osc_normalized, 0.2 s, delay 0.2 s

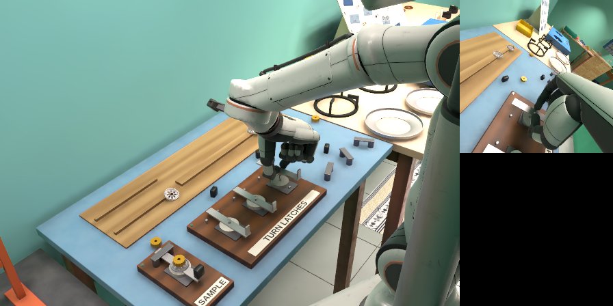R 473 16 55, 1 0 -100, 37 -93 1, 2, tips 24 49 155, 26 81 157, 9 64 89, -14 61 80, -31 60 72. Base. Camera -288 490 736, 75 -34 -57, -44 -90 -4

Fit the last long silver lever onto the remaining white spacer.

[0.000, 0.000, 0.000, 0.003, 0.003, -0.001, 1.00, 0.000, 0.000, 0.000, 0.000, 0.000, 0.000, 0.000, 0.000, 0.000, 0.000, 0.000, 0.000, 0.000, 0.000, 0.000, 0.000, 0.000, 0.000]
